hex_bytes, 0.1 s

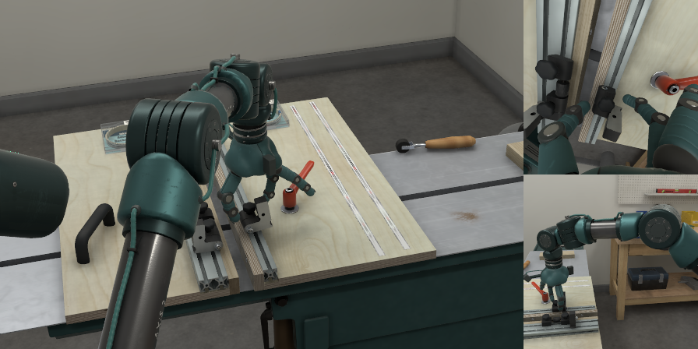R -50 869 1350, 0 100 0, 84 0 55, 89, tips 0 -42 144, 35 103 129, 12 26 147, -12 104 128, -35 103 128. Camera 944, -2 51 86, 100 4 0

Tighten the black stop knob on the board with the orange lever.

80680B7FE8008027A34C0800800800800800800800800800800800800800800800
